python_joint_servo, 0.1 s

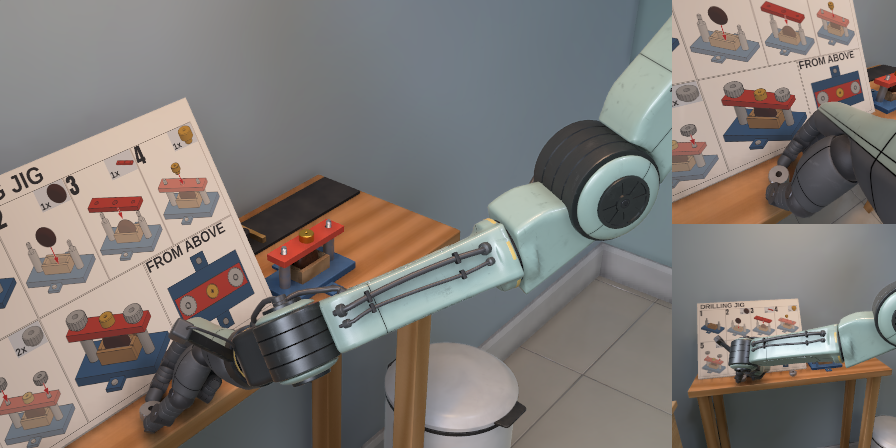R joints 3 33 43 -52 -62 137, 767 -194 19, 58 -18 -80, -30 -95 0, 12, tips 20 33 149, 21 76 150, 8 52 82, -13 49 73. Torso joints 712. Base. Camera 945 727 801, -34 -79 -51, -92 40 0
arm.servo_j([0.053, 0.583, 0.745, -0.915, -1.089, 2.394])
arm.gripper.move(0.012)
arm.move_thumb(0.020, 0.033, 0.149)
arm.move_index(0.021, 0.076, 0.150)
arm.move_middle(0.008, 0.052, 0.082)
arm.move_ring(-0.013, 0.049, 0.073)
torso.move(0.712)
base.move(0.000, 0.000, 0.000)

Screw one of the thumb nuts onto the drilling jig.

arm.servo_j([0.053, 0.581, 0.751, -0.914, -1.092, 2.391])
arm.gripper.move(0.000)
arm.move_thumb(0.021, 0.039, 0.147)
arm.move_index(0.021, 0.071, 0.149)
arm.move_middle(0.008, 0.052, 0.080)
arm.move_ring(-0.013, 0.049, 0.072)
